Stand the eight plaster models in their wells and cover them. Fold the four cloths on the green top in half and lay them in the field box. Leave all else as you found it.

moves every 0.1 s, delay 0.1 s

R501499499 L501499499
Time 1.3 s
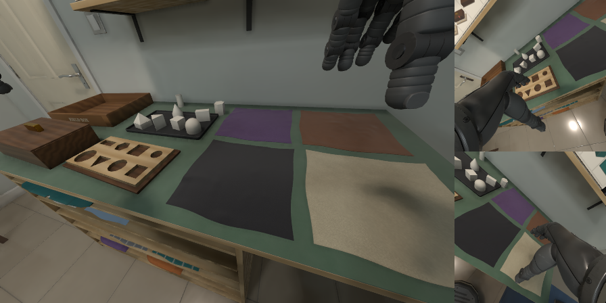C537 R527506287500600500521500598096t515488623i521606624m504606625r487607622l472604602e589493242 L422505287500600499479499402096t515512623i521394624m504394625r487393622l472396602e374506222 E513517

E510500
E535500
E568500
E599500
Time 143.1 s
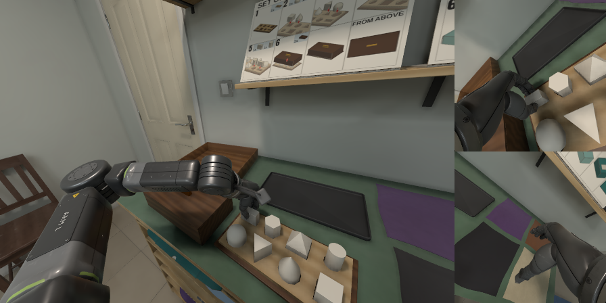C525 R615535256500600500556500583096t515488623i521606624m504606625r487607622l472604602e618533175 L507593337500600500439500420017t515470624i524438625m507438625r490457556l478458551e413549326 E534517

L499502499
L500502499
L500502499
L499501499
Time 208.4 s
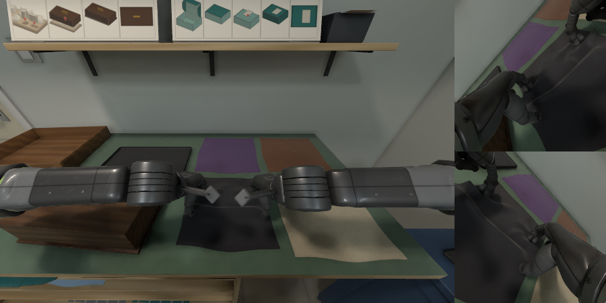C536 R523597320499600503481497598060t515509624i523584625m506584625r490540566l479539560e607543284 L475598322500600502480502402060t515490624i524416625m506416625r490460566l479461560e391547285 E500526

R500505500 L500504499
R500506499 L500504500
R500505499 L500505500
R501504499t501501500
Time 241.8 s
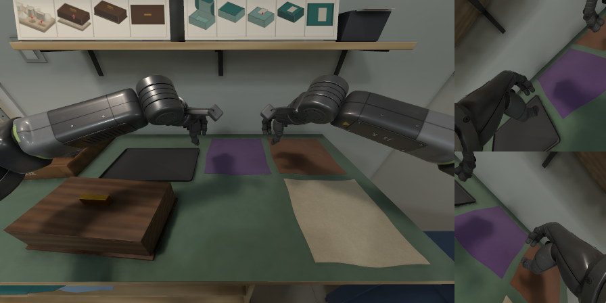C536 R535564363499597524477477594038t515520624i524573625m506573625r490540566l479539559e605537284 L475563361500597523483523404038t514480624i524427626m506426625r490460566l479461560e403537291 E500526

R497510518496501500500 L507509521496501500500i500498500
R497512520495501500500 L507511521496501500500
R497512520495501500500 L508512522496501499500
R497514520496501500500 L507515522495501499500
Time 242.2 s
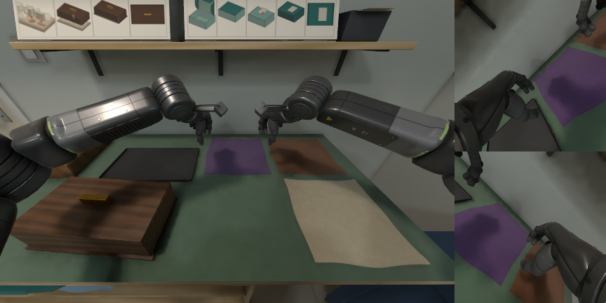C536 R534569371499599516478484596045t515517624i524577625m506577625r490540566l479539559e598538289 L478568370500599517481516403045t514483625i524423626m506423625r490460566l479461560e410540295 E500526

R497517520496501500500 L507517522495501500500
R497519519495501500500 L507519521496500500500
R498520518495501500500 L506521519496500500500
R498521515496501500500 L504521517496501500500e520508507
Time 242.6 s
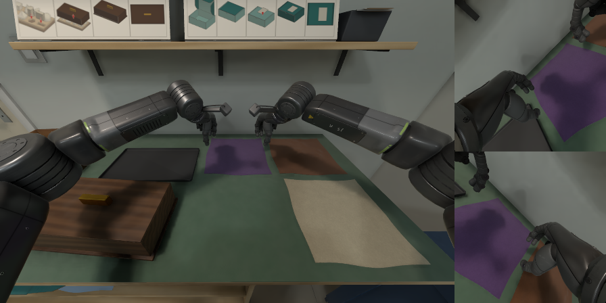C536 R533577380499600508479492598045t515517624i524577625m506577625r490540566l479539559e590542294 L482577379501600509481509402045t514483625i524423626m506423625r490460566l479461560e419544299 E500526

R498520513497501500500 L503521514497501500500
R498519510497500500500 L503520511498500500500
R498520508498500500500 L503521509497500500500
R498520507498500499500 L501520508498500501500
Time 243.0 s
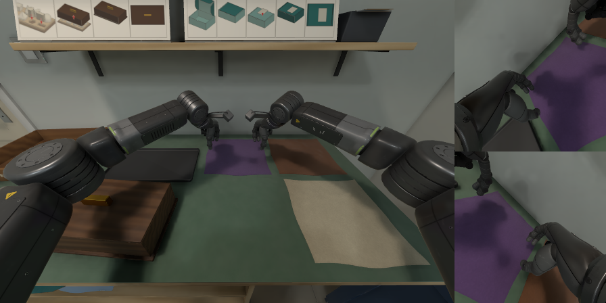C536 R532587385499600503480497598045t515517624i524577625m506577625r490540566l479539559e585546297 L483587386501600503480504402045t514483625i524423626m506423625r490460566l479461560e426548301 E500526

R499518505 L501519506498500501500
R499515503499500500500 L500517504
R499512502499500500500 L500513502
R499507500 L499507500500499500500
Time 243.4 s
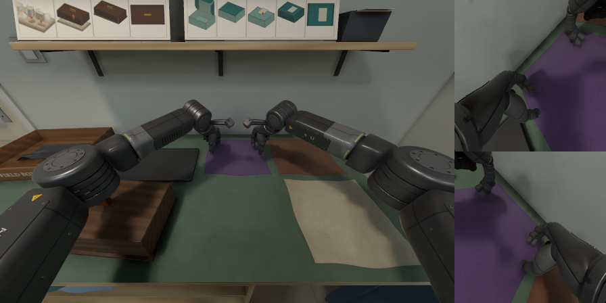C536 R532594388499600500480500598045t515517624i524577625m506577625r490540566l479539559e582550299 L483595388500600501480501402045t514483625i524423626m506423625r490460566l479461560e429552302 E500526

hold
L500499498500500500500
hold
hold
hold
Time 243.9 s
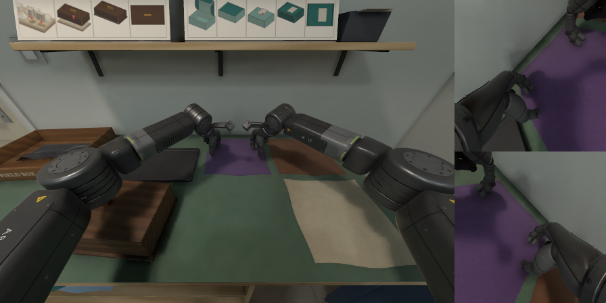C536 R531596388500600500480500598045t515517624i524577625m506577625r490540566l479539559e582550299 L483596388500600500480500402045t514483625i524423626m506423625r490460566l479461560e430552302 E500526

R500500499 L500500499
R500503499 L500503499
R500505499 L500505499
R500506499 L499506498
R499505499 L499505498
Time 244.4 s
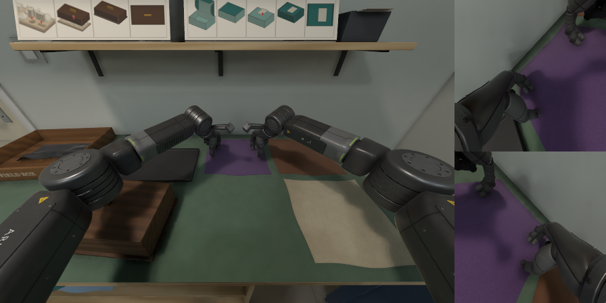C536 R532598388500600500480500598045t515517624i524576625m506576625r490540566l479539559e582551299 L484598388500600500480500402045t514483625i524423626m506423625r490460566l479461560e430554302 E500526

R499506498 L499506499
Rt500500501 Lt501501500
L500505500
R500505499i500500501
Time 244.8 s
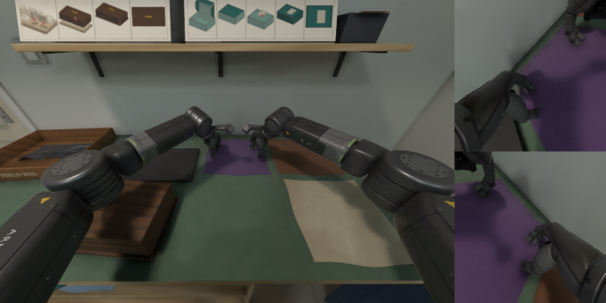C536 R531598389500600501480499598044t515517624i524577625m506577625r490540566l479539559e581552300 L484598389500600500480500402045t514483624i524423626m506423625r490460566l479461560e430554303 E500526

L499504499t502501500
R500505499
R500504499m500500501 Lt502502500
Rt501499500 L500503499m500501500
Lt502502500i500501499
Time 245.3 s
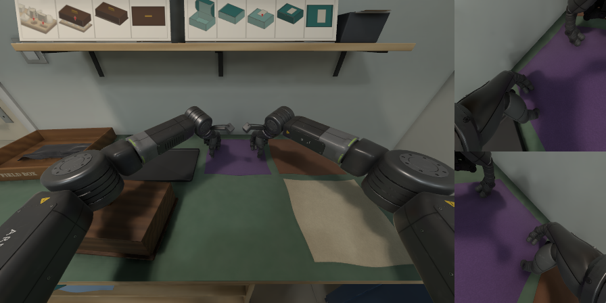C536 R531598389499600501480499598044t515517624i523576626m506576625r490540566l479539559e581551300 L484598389500600501480501402045t514483624i524423625m506423625r490460566l479461560e430554303 E500526

Ri501501499m500501500
L499503499
hold
Rt501505500i500496500m500495500 Lt501496500i500504500m500505500
Rt500505500
Li500504501
R500503499t500505500i500496500m500495500 Lt501496500i500503501m500505500
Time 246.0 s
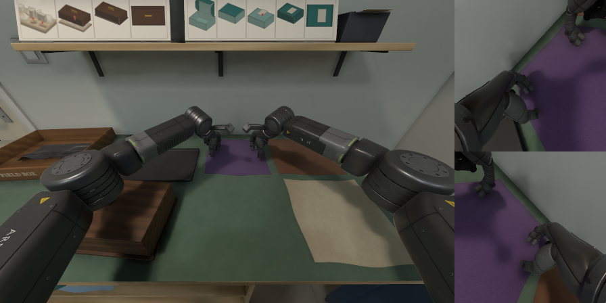C536 R531598389500600500480500598041t514518625i524573625m506573625r490540566l479539559e582551300 L484598389500600500480500402041t514483624i524427625m506426625r490460566l479461560e430554303 E500526

Rt501505500i500496500m500495500 Lt501496500i500504500m500505500
Rt501506500i500496500m500495500 L500503500499500500500t501496500i500506500m500505500
R500504499t501507500i500496501m500495500 L500504499t500495500m500505500
Rt501502500i500496501m500495500 Li500505500m500505500
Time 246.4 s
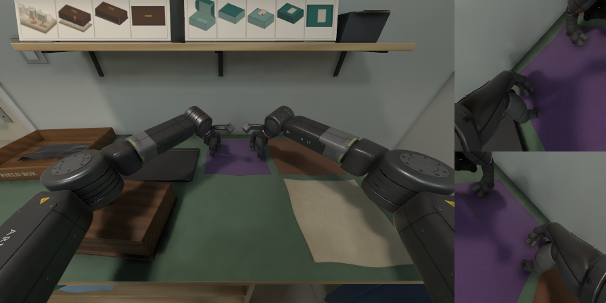C536 R531598389500600500480500598036t514518625i524569625m506569625r490540566l479539559e581551300 L484598389500600500480500402035t515480624i524430626m506431625r490460566l479461560e430554303 E500526

Ri500495500m500495500 Lt500496500i500506500m500505500
Ri500493500m500495500 L499504498t500495500i500507500m500506500
R500504499i499492499m500495500 Li500507500m500506500
Ri499492499m500495499 Lt500495500i499502499m500506500
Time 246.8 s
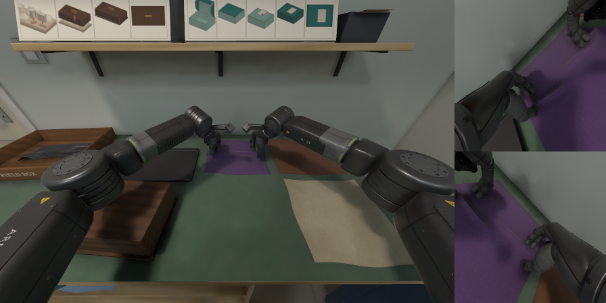C536 R531598389499600500480499598031t515518625i525566626m506563626r490540566l479539559e581551299 L484598389500600501480501402026t515476624i524433626m506437626r490460566l479461560e430554303 E500526

Ri499498499m500494500 Lt500495500m500506500
Rm500495500 L499504497m500506499
R501503498m500495500 Lt500495500m500501500
Rm500495500 Lt500495500
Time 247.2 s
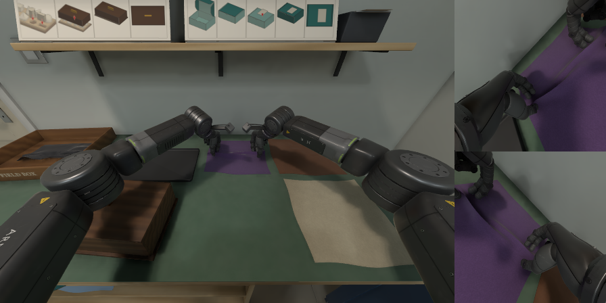C536 R531598389499600500480500598026t515519625i524563625m506557626r490540566l479539559e581551299 L484598389500600500480500402018t515471624i523435625m507442626r490460566l479461560e430554303 E500526

Rm500495500 Lt500495500m500499500
Rm500495500 Lt500494500
Rm500494500 Lt500493500
Rm500494500 Lt500493499
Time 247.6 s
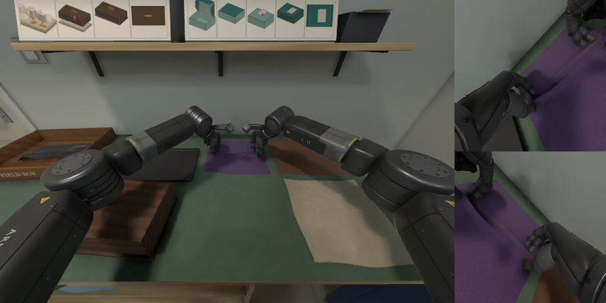C536 R531598389500600500480500598023t515520625i524563625m506552626r490540566l479539559e582551299 L484598389500600500480500402016t515469625i523435625m507440626r490460566l479461560e430554303 E500526

Rt500506499i500499500m500499499 Lt500491499
Rt501511498i500496499m499498498r500500499l500500499 Lt500491499
Rt501519496i499492498m499495496r500500497l500500497
Rt502526493i498488496m499491495 L499503500t501491499
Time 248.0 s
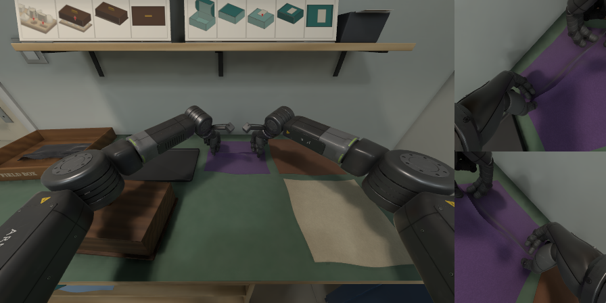C536 R531598389500600500480500598014t515526624i524562625m506548624r490540565l479539559e581551300 L484598389500600499480499402012t514465626i523435625m507440626r490460566l479461560e430554303 E500526

Rt503527490i498485495m499488493r500500497 L499502500t501490499
Rt502522491i498488496m499488494r500500497l501501498 L499502500
R500501499l501501498 Lt500492499
Rt502521491i499492497m499487493r500500497l501501498 L499501499t501492497i500503500m499504499
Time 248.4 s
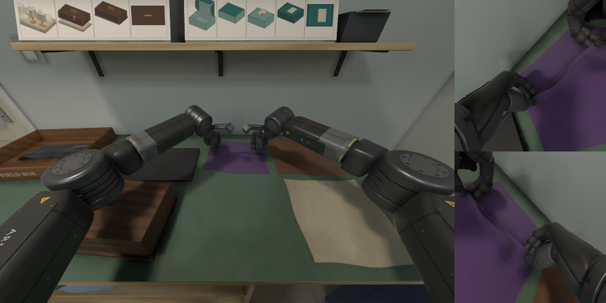C536 R531598388500600500480500598000t516538622i522552623m505546623r491540561l479540556e582551299 L484598389500600499480499402006t515458626i523435625m507441625r490460566l479461560e430554303 E500526

Rt502522491i499491497m499487493r500500497l500500498 Lt502480492i499510498m499511496r500500498l500500498
Rt502523491l500500498 Lt503471486i498515495m499516493r500500497
Rt502523490i498490496r500501498l500500498 Lt503469485i498516495m499517492l501500497
Rt502524489l500501498 Lm499517492r500500497
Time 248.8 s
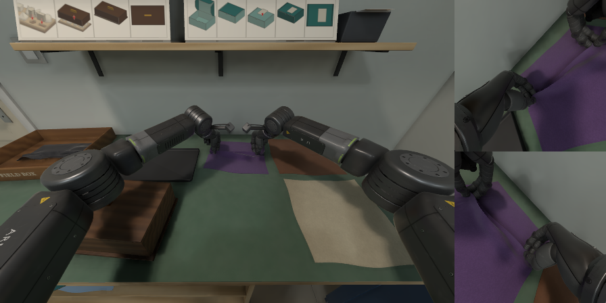C536 R531598388500600500480500598000t517538622i523551624m506545624r491540559l479540553e582551299 L484598389500600500480500402000t516454624i523438625m507441626r490460564l479461558e430554303 E500526

Ri497489495r499501498 Lr500500497l501499497
Rr499501499 Lt503469484m499518491
Rr499501499l500501499 Li498516494r500500497l500500498
Rr500502499 Lt502468484m496519491l500500498
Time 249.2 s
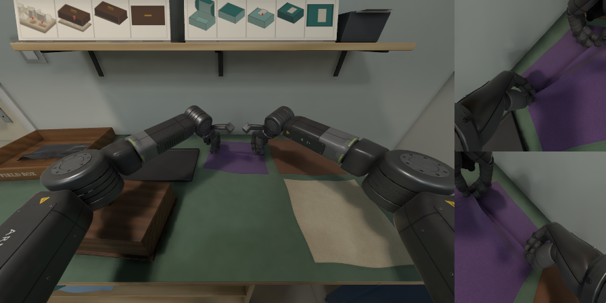C536 R531598389500600500480500598000t516538622i522551624m506545624r490541557l478541552e582551299 L484598389500600500480500402000t518454625i524438625m511441626r491460561l479460555e430554303 E500526

Rt502524489r500501499 Lr499500497l500500498
R500501498t501518493i500495497m499494495r500500501l500500501 Ll500499498
R500499498t500501499i502508501m501511500r500499504l500500503 Lr499499498l500499498
R500498499t499486502i502520502m501523502r500498509l501497506
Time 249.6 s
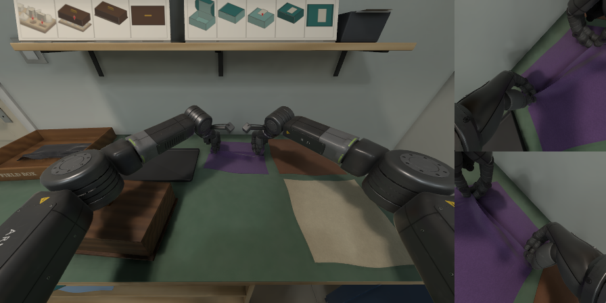C536 R531598388500600500480500598000t516538622i522552624m504546624r490542557l478542551e582551299 L484598389500600500480500402000t517454625i524438625m509441626r490460558l479460552e430554303 E500526

R500497499t498480503i501519502m502526502l501498504 Ll500499499
R500497498i500516501m501520501l500499503 Lr500498499
R500498497t499491501i500508500r500500502l500500502
R499498495t500498500i500503500m500503500
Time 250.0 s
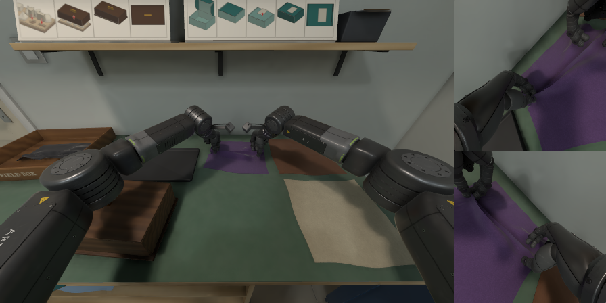C536 R532597388500600500480500598036t515521625i523572625m506573625r490540565l478540557e582551299 L484598389500600500480500402000t517454625i524438625m509441626r490458556l478459551e430554302 E500526

R499498493r500500501l500500502
R499498492i500499500m500499500
R499499491
R500499492
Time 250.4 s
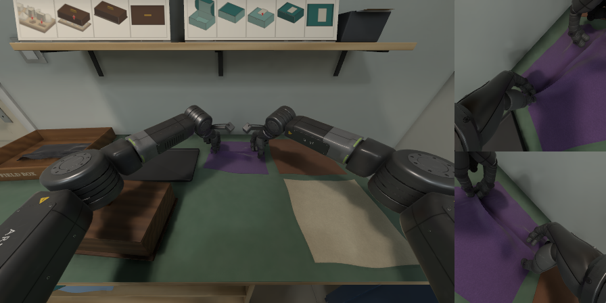C536 R531597385500600500480500598038t515520625i524574625m506574625r490540566l478540559e585550298 L484598389500600500480500402000t517454625i524438625m509441626r490457556l478459551e430554302 E500526

R500499493501501500500l501499501
hold
R499499498500500500500
hold
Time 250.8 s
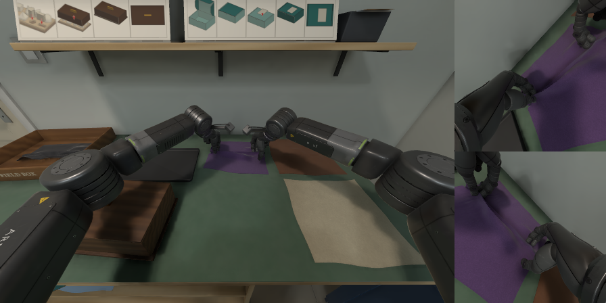C536 R531597383500600501481499598038t515520625i524573625m506573625r490540566l479539560e586550297 L484598389500600500480500402000t517454625i524438625m509441626r490457556l478459551e430554302 E500526

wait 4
R499499499
hold
R499499499
hold
hold
R499500499
R499503499
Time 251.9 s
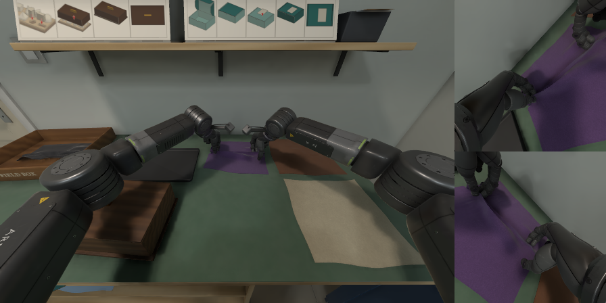C536 R531597383500600501481499598038t515520625i524573625m506573625r490540566l479539560e586550297 L484598389500600500480500402000t517454625i524438625m509441626r490457556l478459551e430554302 E500526

R500506499
R500507499
hold
hold
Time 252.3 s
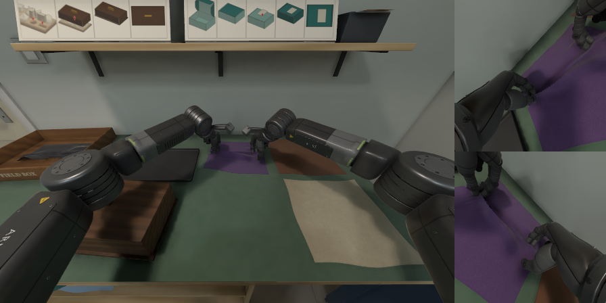C536 R531598384499600501481499598038t514520624i524573625m506573625r490540566l479539560e586551298 L484598389500600500480500402000t517454625i524438625m509441626r490457556l478459551e430554303 E500526

Rt501500500
R501506499
hold
R500505499t501501500
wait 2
R500504498t501504500i500496500m500496500
Rt500505500i500495500m500495500
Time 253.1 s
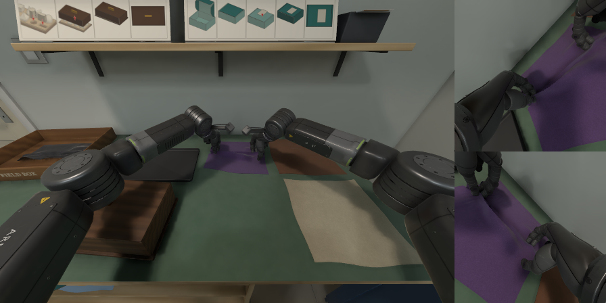C536 R531598384500600501481499598038t515520624i524573625m506573625r490540566l479539560e586551298 L484598389500600500480500402000t517454625i524438625m509441626r490457556l478459551e430554303 E500526

hold
Ri500495500m500495500
Rt501505500i500495500m500495500
R501503499i500495500m500495500
